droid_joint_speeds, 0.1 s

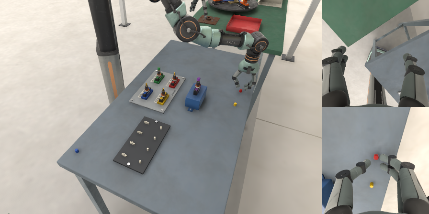R joints 24 16 58 15 -83 21, 530 -382 862, 0 0 -100, 87 -49 0, 20, tips 0 -19 145, 12 18 147, -12 18 147. L joints 19 4 93 4 -111 109, 509 258 994, 0 0 -100, 31 -95 0, 126, tips 0 75 145, 12 -74 147, -12 -74 147. Torso joints 885. Base. Camera -38 -1091 1512, 15 70 -70, 98 -21 0

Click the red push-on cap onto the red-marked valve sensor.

[0.08, -0.03, -0.34, -0.02, 0.26, -0.07, 0.88, 0.000, 0.037, -0.008, 0.000, -0.043, -0.003, 0.000, -0.039, 0.000, 0.00, 0.00, 0.00, 0.00, 0.00, 0.00, 0.00, 0.000, 0.000, 0.000, 0.000, 0.000, 0.000, 0.000, 0.000, 0.000, 0.000, 0.000, 0.000, 0.00]
